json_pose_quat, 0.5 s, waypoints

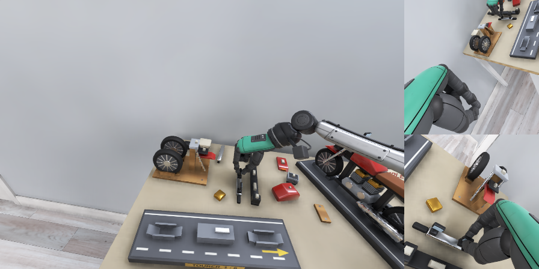R 568 -264 46, 4 8 -100, 48 87 9, 0, tips 15 38 124, 16 54 125, 7 45 63, -10 43 56, -22 42 51. L 469 300 293, -1 0 -100, -57 82 0, 0, tips 12 -38 122, 19 -45 123, 6 -44 65, -10 -42 58, -22 -41 53. Base. Camera 218 -24 424, 81 -24 -54, -24 -97 7
{"right": {"position": [0.568, -0.264, 0.046], "rotation": [0.010, 0.250, 0.967, 0.046], "gripper": 0.000, "thumb": [0.015, 0.038, 0.124], "index": [0.016, 0.054, 0.125], "middle": [0.007, 0.045, 0.063], "ring": [-0.010, 0.043, 0.056], "little": [-0.022, 0.042, 0.051]}, "left": {"position": [0.469, 0.300, 0.293], "rotation": [0.003, 0.301, -0.954, -0.001], "gripper": 0.000, "thumb": [0.012, -0.038, 0.122], "index": [0.019, -0.045, 0.123], "middle": [0.006, -0.044, 0.065], "ring": [-0.010, -0.042, 0.058], "little": [-0.022, -0.041, 0.053]}, "base": [0.000, 0.000, 0.000]}

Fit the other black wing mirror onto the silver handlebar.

{"right": {"position": [0.568, -0.264, 0.037], "thumb": [0.017, 0.050, 0.120], "index": [0.018, 0.042, 0.120], "ring": [-0.010, 0.042, 0.056], "little": [-0.021, 0.042, 0.051]}, "left": {"thumb": [0.015, -0.038, 0.122], "index": [0.019, -0.044, 0.123], "middle": [0.006, -0.044, 0.068], "ring": [-0.010, -0.042, 0.060], "little": [-0.021, -0.041, 0.053]}}
